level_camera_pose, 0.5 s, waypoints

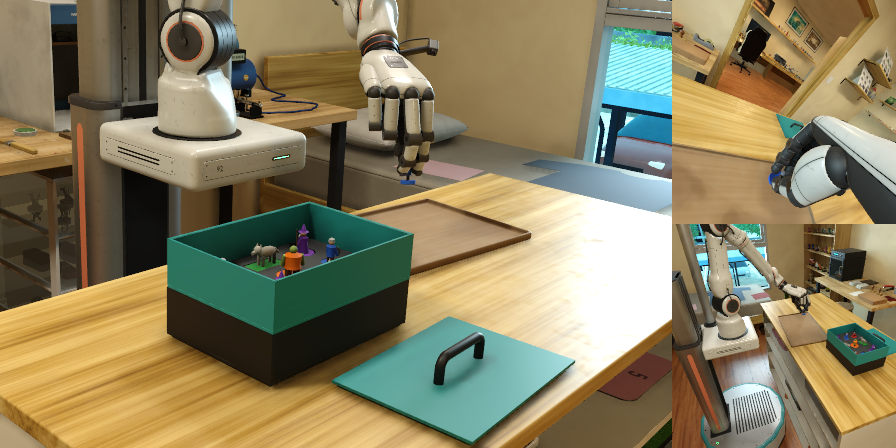R 138 323 1355, 5 98 -21, 27 -21 -94, 1, tips 22 54 177, 34 76 178, 9 77 178, -14 60 80, -31 59 72. Base. Camera 1314, 2 31 95, 100 -6 0
R534581589505598479527479406001t500500500i500500500m500500500r500500500l500500500 B500500500

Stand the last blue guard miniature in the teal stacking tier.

R526575543516592463536460416000t501509497i499495498m500496498r500501500l501500500
